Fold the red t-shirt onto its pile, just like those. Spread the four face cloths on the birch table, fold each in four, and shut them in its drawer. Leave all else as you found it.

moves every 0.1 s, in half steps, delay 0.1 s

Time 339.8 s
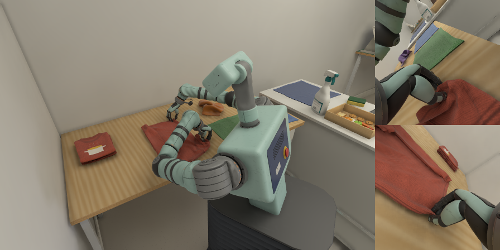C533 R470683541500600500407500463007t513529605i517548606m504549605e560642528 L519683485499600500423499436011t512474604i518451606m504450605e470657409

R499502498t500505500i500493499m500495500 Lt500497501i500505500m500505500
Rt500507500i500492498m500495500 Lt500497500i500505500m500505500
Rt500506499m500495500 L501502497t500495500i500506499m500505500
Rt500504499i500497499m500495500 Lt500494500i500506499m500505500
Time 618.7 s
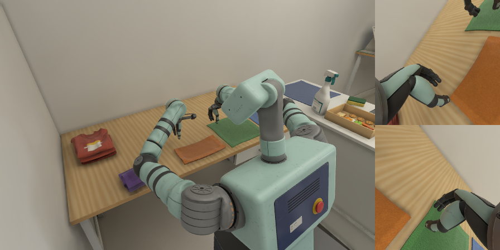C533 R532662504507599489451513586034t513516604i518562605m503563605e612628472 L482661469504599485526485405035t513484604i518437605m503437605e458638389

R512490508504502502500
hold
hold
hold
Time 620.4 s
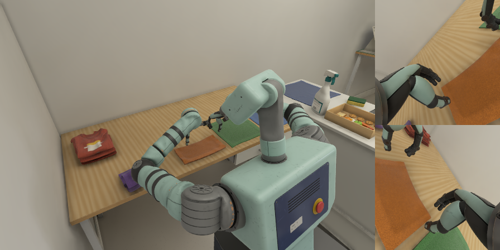C533 R530664484500600500420500560040t513513604i518565605m503566605e621634470 L489664460501600499558498419040t513487604i518435605m503434605e456641386

R495518471500484503500 L509516485503484503500
R495520478501488502500 L507518489503488503500
R497522484501492502500 L505520491501492502500
R498522488 L502522493500494500500
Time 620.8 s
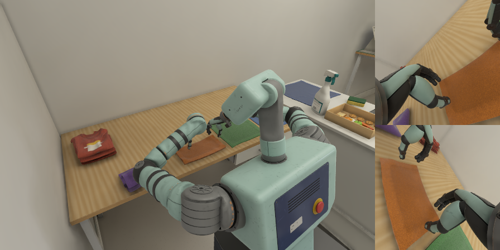C533 R528669479499600501414498551040t513513604i518565605m503566605e622638469 L491669458499600501567502426040t513487604i518435605m503434605e458643386

R499524493 L502524496
R500528497 L500528497
R499532498 L500534497
R499532498 L500536497
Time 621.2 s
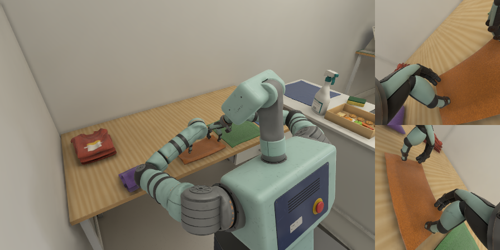C533 R528676479498600501414498551040t513513604i518565605m503566605e623642467 L491675458499600501568501427040t513487604i518435605m503434605e458646386

R500530497 L500532497
R500516497 L500516497
hold
hold
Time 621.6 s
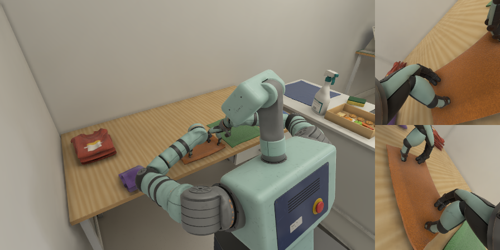C533 R528681479498600501414498551040t513513604i518565605m503566605e623646466 L491681458499600501568501427040t513487604i518434605m503434605e459650384

R502498496500506500500 L495498504503506500500
R501498494500512500500 L492498509503512500500
R501498492500516500500m500500501 L490498513500516500500
R501498492500518500500i500500501 L490498516500518500500i500500501m501500500
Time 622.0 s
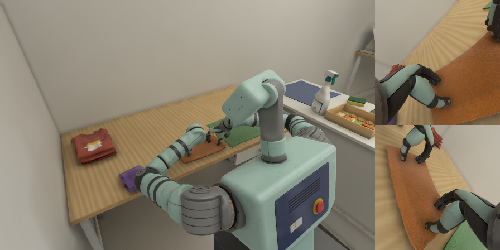C533 R528681478498600501417498556040t512513604i518566605m503566605e623646466 L490681459499600502564502423041t513488604i518435605m503434605e458650384

R500498490500520500500 L488498517500520500500t500499500
R500498490500522500500 L488498520502522499500
R500498487500524500500 L488498523502524499500
R499498486502526499500 L489498522500524500500i500499500
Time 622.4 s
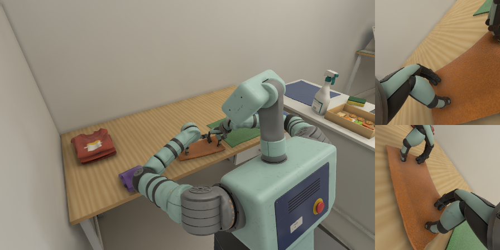C533 R529681476498600501427498569040t512513604i518566606m503566606e621647466 L488681464499600502550502414040t513488604i518435606m504435605e457649383

R497498487502526499500t501499501 L490498523501526502500m500499501
R497498487499526498500 L490498526503526500500
R496498485500528500500i500499499m500499499 L490498526502526499500t500499500m499499501
R493498485500528500500 L492498525500526500500i500499499
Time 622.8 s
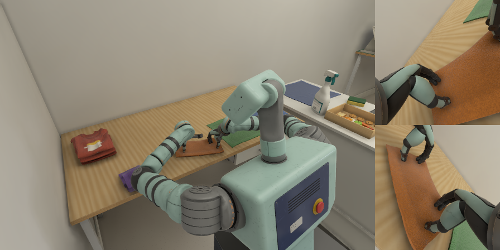C533 R528681474499600501443498582040t513513605i518566606m503566606e616648467 L486681470499600502532502405040t513487604i518435606m504434606e456647383

R493498485500526500500 L493498523500526500500
R493498488500524500500 L496498524502526499500
R491498486500524500500 L498498523502524499500t500499500m500499500
R491498486500524500500 L496498521500522500500
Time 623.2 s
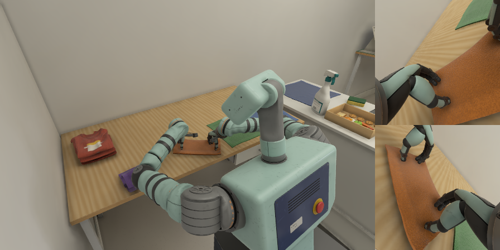C533 R527681471499600502460498592040t512513605i518565605m503565605e609649468 L484681476500600502513502401040t513487605i518434605m503435606e456646384

R493498488500520500500t501500499i501501500 L498498520500522500500
R491498489500518500500 L499498518500520500500
R494498492500518500500 L500498516503516500500t499499500
R494498492500514500500 L500498510503514500500i500500501
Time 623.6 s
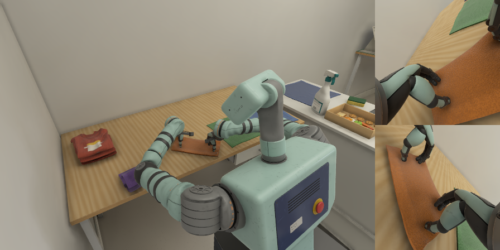C533 R525681469499600502475498597040t513513604i518566605m503565605e602648468 L484681481500600502497502400040t513487605i518434605m503435605e459644387

L499498506
R497496497502502499500i499500500 L500498500500502500500
Rm501500501
R500498497 Lt500499500m501499500
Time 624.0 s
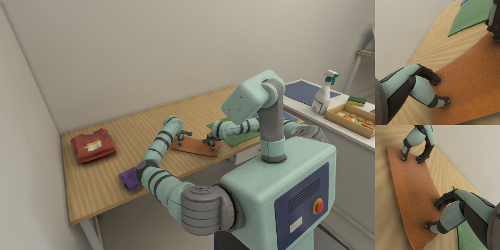C533 R524681469500600502480498598040t513513604i518566605m503565605e599648468 L484681482500600502492502400040t512487605i518434606m503434605e460644388

Rt501499501m500500501
hold
R500494497t500498501i500501501m500501500 L500496497t500501500i500499500m500499500
R500480497498500501500m500502500 L502482499
R502468499 L502468499498500501500
R502466499 L500464497t500501500
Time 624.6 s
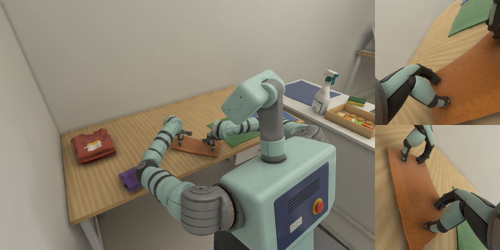C533 R524680469500600502480498598042t513512605i518567606m504566606e599646469 L484680482501600502492502400041t512487605i518434606m504433605e459644388

R502468499498500501500t500500499i500500499m500500499 L502468496499498498500
R500474503498498501500t500501499 L501476492500496497500
R499478508498492504500 L503480487499494496500
R499482514498488507500 L502482480499488493500
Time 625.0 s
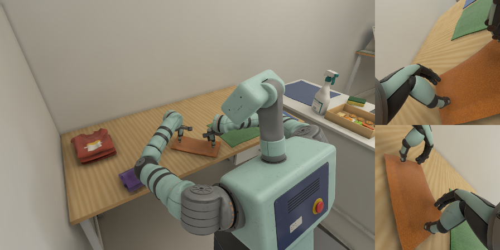C533 R524674469499600501479499598042t513512604i518567605m504567605e599642470 L484674482501600502494502400042t512487605i518433606m504433605e458640388

R499482521499484508500 L503482475501484492500
R497484525498480510500 L506482469500482490500
R495486529496476511500 L507484464500478487500
R495488535494472512500 L507488461501474486500
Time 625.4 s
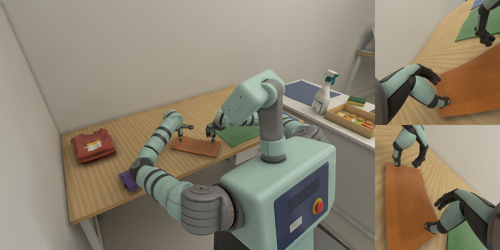C533 R523670474493600498467500595042t513512604i518567605m504567605e605645469 L485670477507600502505502400042t512487605i518433606m504433605e455640385

R493490536494468512500 L507488461503474487500
R492490532496468511500 L507490464501474489500
R493492529496470511500 L508494468501472489500
R493494523496472508500 L508496475502472490500
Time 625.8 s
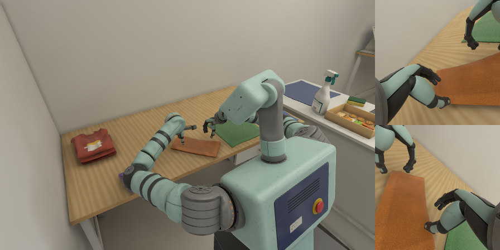C533 R521669482486599491446500584042t513512604i518567605m504567605e612648468 L487668469516599506525502403042t512487605i518433606m504433605e450642379

R493496516498474507500e498516494 L509496480502476493500
R490498513497474505500 L511496481501476494500
R489498512495474504500 L512498483502474496500
R488496510495474504500 L511498486502474496500
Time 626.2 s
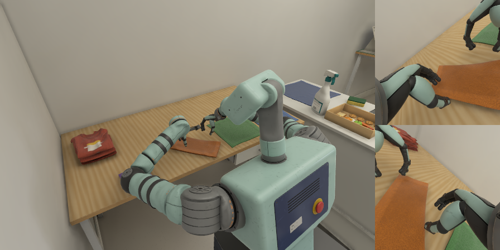C533 R519668486483597484430499571042t513512604i518567605m504567605e613650467 L489668464520597511544501410042t512487605i518433606m504433605e449643378

R489498509498474504500 L513498487502476496500
R488498507498476504500 L514496489502476496500
R487496506497476503500 L515496490503476497500e509496511
R485496504497476503500 L515496490503476497500
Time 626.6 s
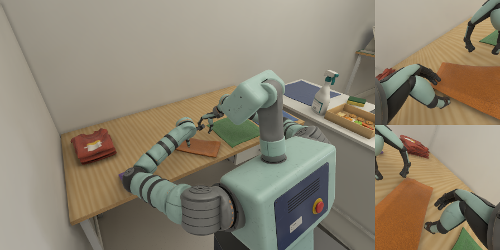C533 R517668489484596478417499556042t513512604i518567605m504567605e611651467 L491668462520596517561501421042t512487605i518433606m504433605e450643379

R484496503498476501500 L515498490503476497500
R486498501498476501500 L515498493503478497500
R487496500498478501500 L515496496502478499500
R487496497498480501500 L516496497499478498500
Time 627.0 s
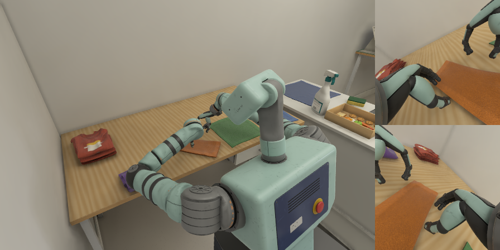C533 R513668490487596473408499539042t513512604i518567605m504567605e605650467 L495668461519595523574502433042t512487605i518433606m504433605e453643382

R486496496498482501500 L514498499502480499500
R487498497500482500500 L512498498502482499500
R488496494500484500500 L512496498500482500500
R491496495500486500500 L513496500500484500500
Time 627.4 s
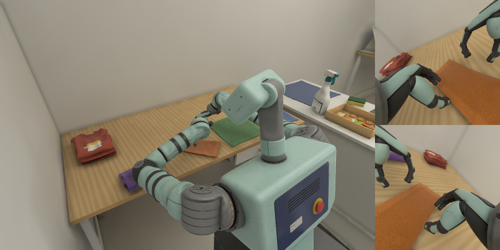C533 R510668490491595470403499525042t513512604i518567605m504567605e600650467 L497668461516595527584501446042t512487605i518433606m504433605e457642386

R493498495500488500500 L510496500500488500500
R493496495 L506496498
R497496497500498500500
hold
